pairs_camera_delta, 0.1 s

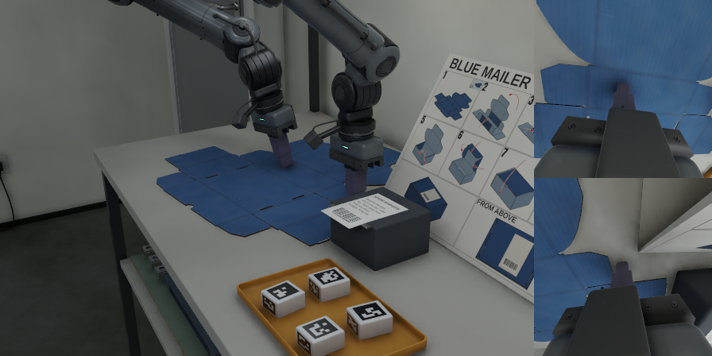R 166 38 1205, 5 93 37, 56 28 -78, 0. L 39 -38 1392, 27 88 39, 56 19 -81, 0. Base. Camera 511, -4 -92 -38

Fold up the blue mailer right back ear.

R: position x=-7 y=-2 z=+11 rotation rx=+0.3 ry=-0.2 rz=+0.1 grip=+1 | L: position x=+0 y=+5 z=+4 rotation rx=+0.2 ry=+0.1 rz=-0.4 | base forward=+0 left=+0 turn_left=+0.0
